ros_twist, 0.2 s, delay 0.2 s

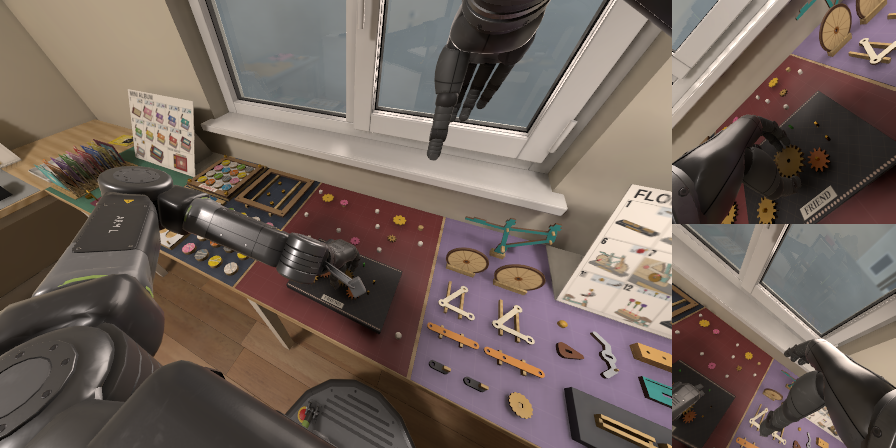R 436 28 432, 0 0 -100, 100 0 0, 96, tips 15 -12 123, 21 106 124, 4 106 125, -13 107 122, -28 104 102. L 378 147 59, 1 0 -100, -98 21 -1, 47, tips 15 -13 125, 24 -75 125, 6 -74 125, -10 -41 61, -21 -40 55. Camera 107 35 574, 61 29 -74, 40 -92 -3

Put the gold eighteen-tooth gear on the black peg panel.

right_twist: {linear: {x: 0.000, y: 0.000, z: 0.000}, angular: {x: 0.00, y: 0.00, z: 0.00}}
right_gripper: {position: 0.096}
right_thumb: {thumb_x: 0.000, thumb_y: 0.000, thumb_z: 0.000}
right_index: {index_x: 0.000, index_y: 0.000, index_z: 0.000}
right_middle: {middle_x: 0.000, middle_y: 0.000, middle_z: 0.000}
right_ring: {ring_x: 0.000, ring_y: 0.000, ring_z: 0.000}
right_little: {little_x: 0.000, little_y: 0.000, little_z: 0.000}
left_twist: {linear: {x: 0.005, y: 0.000, z: -0.003}, angular: {x: 0.00, y: 0.00, z: 0.02}}
left_gripper: {position: 0.033}
left_thumb: {thumb_x: 0.000, thumb_y: 0.000, thumb_z: 0.000}
left_index: {index_x: 0.000, index_y: 0.000, index_z: 0.000}
left_middle: {middle_x: 0.000, middle_y: 0.000, middle_z: 0.000}
left_ring: {ring_x: 0.000, ring_y: 0.000, ring_z: 0.000}
left_little: {little_x: 0.000, little_y: 0.000, little_z: 0.000}
